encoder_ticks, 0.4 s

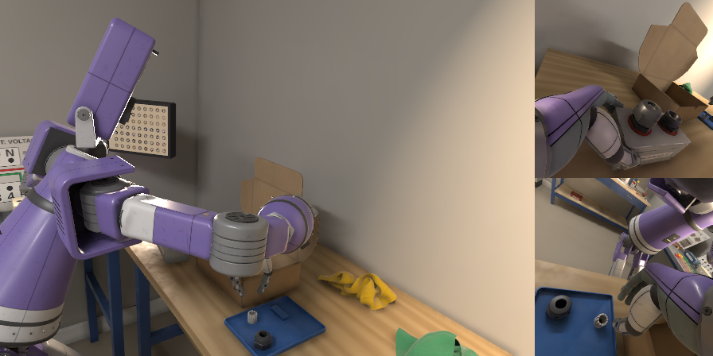R joints 122 71 -102 103 -58 99 62, 357 -315 90, 0 0 -100, -86 51 0, 31, tips 14 24 124, 23 70 126, 6 70 125, -10 40 66. L joints 2 64 1 123 111 -35 4, 364 168 46, -17 -82 -54, -98 21 -1, 70, tips 15 -4 124, 24 -89 126, 6 -89 125, -10 -43 55. Torso joints 413. Base. Camera -155 -968 626, 61 74 -29, 78 -62 6
3431,2859,887,3217,1390,3178,2756,31,14,24,124,23,70,126,6,70,125,-10,40,66,2076,2780,2065,3446,3316,1652,2098,70,15,-4,124,24,-89,126,6,-89,125,-10,-43,55,413,0,0,2048

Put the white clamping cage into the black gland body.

3397,2866,878,3192,1369,3150,2730,31,15,24,124,23,70,126,6,69,125,-10,40,65,2077,2783,2063,3447,3314,1653,2102,56,18,-36,121,22,-75,125,6,-73,123,-10,-43,55,413,0,0,2048
